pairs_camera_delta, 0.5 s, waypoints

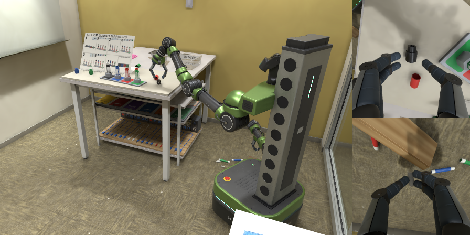R 679 263 2341, -2 89 45, -100 -3 1, 6, tips 0 -12 146, 12 11 147, -12 11 147. L -121 -288 1932, -1 89 45, -100 -1 -2, 44, tips 0 31 145, 12 -30 146, -12 -30 146. Base. Camera 1437, 2 -89 -45

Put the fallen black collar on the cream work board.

R: position x=+0 y=+0 z=+0 rotation rx=+0.0 ry=+0.0 rz=+0.0 grip=-6 thumb thumb_x=+0 thumb_y=+5 thumb_z=-2 index index_x=+0 index_y=-5 index_z=-2 middle middle_x=+0 middle_y=-5 middle_z=-2 | L: position x=-117 y=+57 z=-147 rotation rx=+0.4 ry=-15.0 rz=-7.3 grip=-1 thumb thumb_x=+0 thumb_y=+0 thumb_z=+0 index index_x=+0 index_y=+1 index_z=+0 middle middle_x=+0 middle_y=+0 middle_z=+0
